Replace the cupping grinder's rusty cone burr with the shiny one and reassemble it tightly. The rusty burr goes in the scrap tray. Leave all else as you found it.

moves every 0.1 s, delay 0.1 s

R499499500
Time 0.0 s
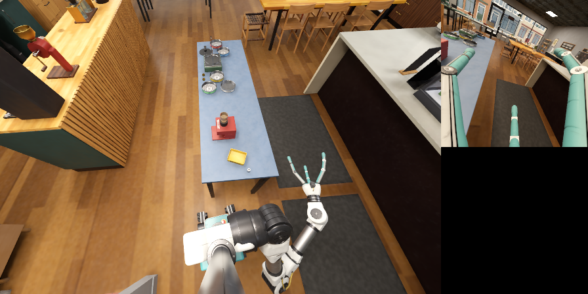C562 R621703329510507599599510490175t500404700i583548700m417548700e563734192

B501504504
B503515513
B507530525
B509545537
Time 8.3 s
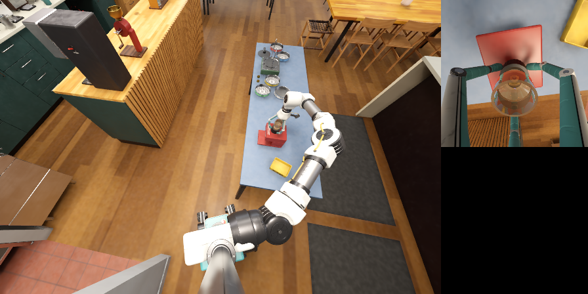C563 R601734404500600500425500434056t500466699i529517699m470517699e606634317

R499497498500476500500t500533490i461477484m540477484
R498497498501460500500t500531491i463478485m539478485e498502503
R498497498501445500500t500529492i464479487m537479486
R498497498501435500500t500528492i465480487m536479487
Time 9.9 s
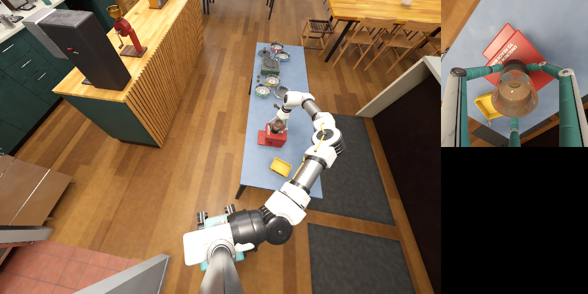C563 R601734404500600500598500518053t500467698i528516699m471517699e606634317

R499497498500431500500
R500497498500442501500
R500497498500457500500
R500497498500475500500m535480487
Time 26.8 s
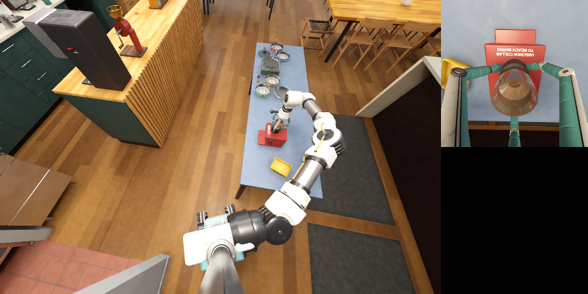C563 R601733404500600500563500577056t500466699i531517699m471517699e606634317

R499498499500528499500t500499500i501502500m498501500
R499498498501544500500t500495500i504503500m495503500
R499498498501557500500t500493500i505503500m494503500
R499498498500565500500t500494500
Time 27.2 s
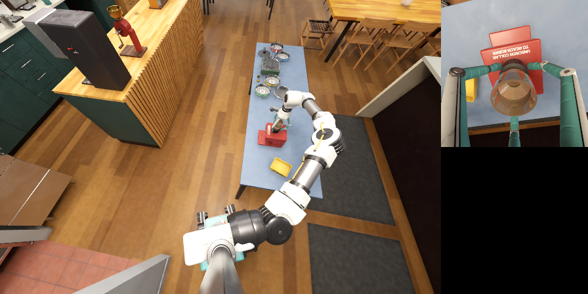C563 R601733404500600500582500558062t500463699i533519700m468519699e605633317

R499498498500568500500t500498500
R498498499500570500500
R499498498501570500500
R499498498501570499500
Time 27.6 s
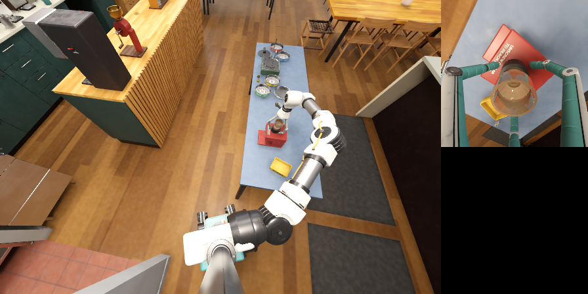C563 R601733404500600500599500487072t500457699i537521700m463521699e604631318

R499498498500570499500
R498498498500570500500
R499498498500570500500
R499498498501570500500e496499503
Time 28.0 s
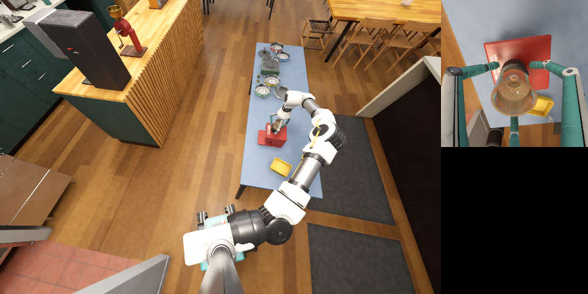C563 R601732404500600500560500420072t500458699i537521700m463521699e601628319

R499498498500570499500
R499499498500570499500
R499499498500570499500
R499498499501570499500
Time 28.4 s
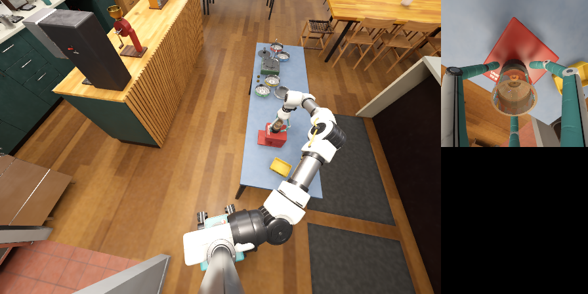C563 R601733404500600500485500401072t500458699i537521700m463521699e599626319

R499498498501570500500
R499498498501570500500
R499499498500570500500
R500498498500570500500e493501505
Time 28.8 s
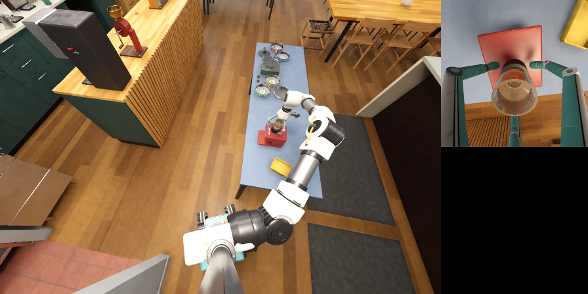C563 R601733404500600500419500441072t500458699i537521700m463521699e596622320

R499498499500570500500e496504504
R499498498500570500500e501507503
R499498498500570500500e501507503
R499498498500570499500e501507503
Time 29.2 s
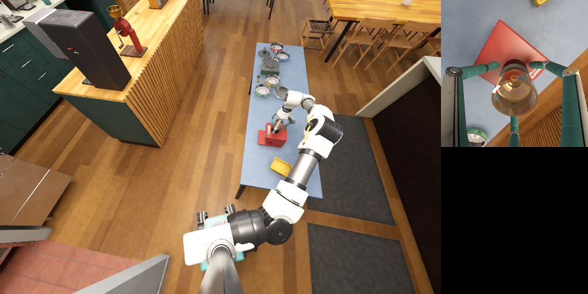C563 R601733404500600500401500516072t500458699i537521700m463521699e594621321

R499498498500570499500e502507502
R499498498500570499500
R499499498501568500500
R499499498501556500500
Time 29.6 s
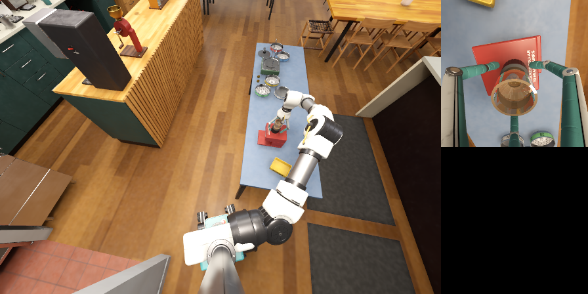C563 R601733404500600500442500582072t500458699i537521700m463521699e594621321

R499498499501541500500
R499498499500524500500
R500498499
hold
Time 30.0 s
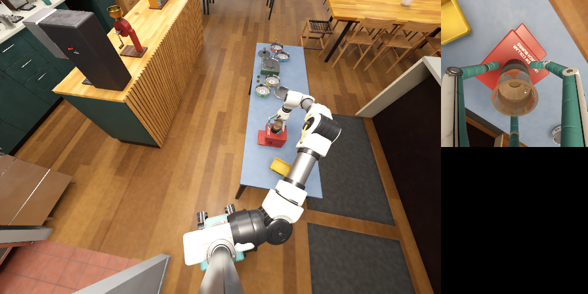C563 R601733404500600500492500600072t500458699i537521700m463521699e591620322

hold
hold
R499498498t500502500i498499500m502499500
Rt500508500i493496500m507496500
R499498498500499500500t500501500i498499500m502499500
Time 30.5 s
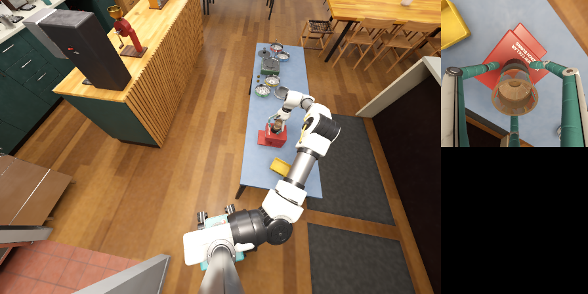C563 R601733404500600500495500600071t500458699i536521700m464521699e591620322

R499498498500498500500t500509499i489493498m511494498
R499498498500496500500t500502500i498499500m502499500
R499499498500494500500t500504501i500500501m504498501
R499498498500487500500t500505500i491495499m508496499
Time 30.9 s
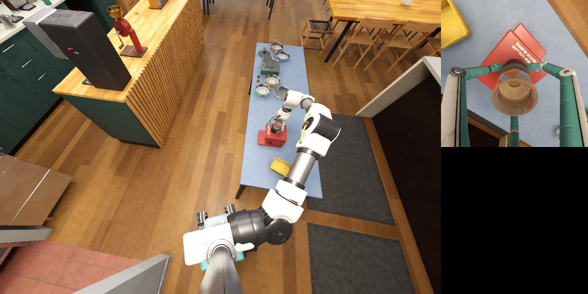C563 R601733404500600500494500600057t500465699i531518699m470517699e591620322

R499499498500477500500t500518496i476486494m523487494
R498499498500460500500t500528491i463478486m536480486
R498498498500444500500t500526492i465479487m535482487
R499498498500433500500t500523494i469480489m532484490
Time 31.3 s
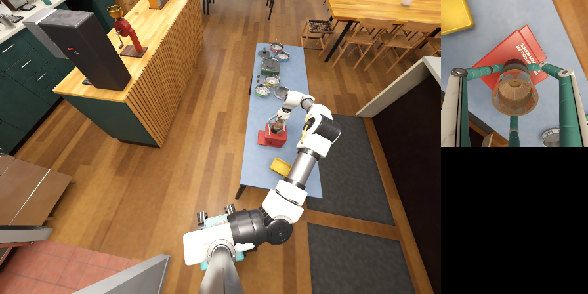C563 R601733404500600500471500596053t500468699i529518700m471515699e592620322

R499498499500429500500t500521494i471480489m531485490e516518497
R499498498500428500500t500520495i472481490m530486491
R499498498500428500500i473481491m529487491
R499498498499427500500i473482491m530486491
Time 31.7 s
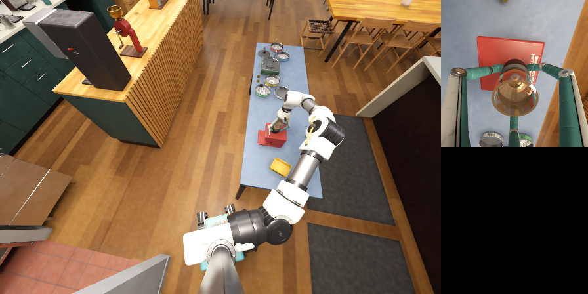C563 R601733404500600500413500549053t500468698i529518699m471515699e597623320

R498498498499427500500
R498498497499427500500
R499498497500427500500
R499498497500427500500
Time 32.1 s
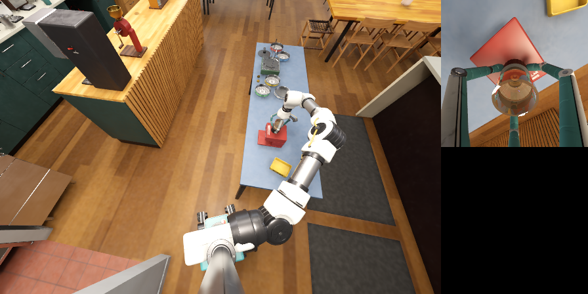C563 R601733404500600500405500469053t500468698i529518699m471515699e600626319

R499498497500427500500
R499498497500428500500t500520495m530487491
R499498497500428500500
R500498497500428500500
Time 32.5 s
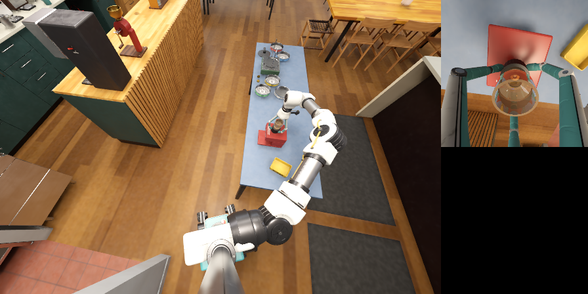C563 R601733404500600500458500409053t500468698i529518699m471515699e602629318

R500498497500427500500
R500498498500427500500e506515500
R500498498500427500500
R500498498500427500500
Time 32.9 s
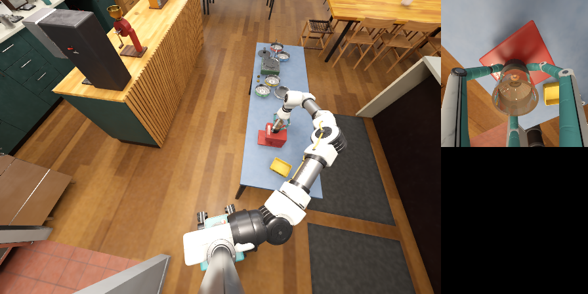C563 R601732404500600500537500407053t500468698i529517699m471515699e604631317

R500498498500427500500
R500498498500427500500
R500498498500428500500e500506502
R500498498500428500500
